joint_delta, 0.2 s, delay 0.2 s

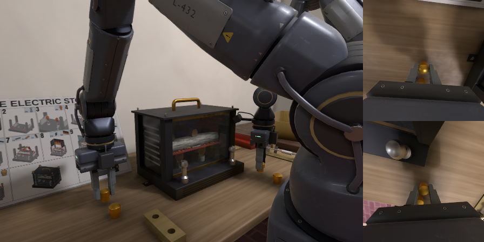R joints -29 43 -20 125 -19 20 14, 353 -127 45, 0 -1 -100, 31 -95 1, 26. L joints 16 47 0 86 -28 45 3, 516 332 36, -1 0 -100, 0 -100 0, 26. Torso joints 489. Base. Camera -1 492 311, 77 -62 -18, -63 -78 -1

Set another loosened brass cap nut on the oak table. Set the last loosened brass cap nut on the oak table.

R509514501500507482506474 L502498501504498495496474 B500500500
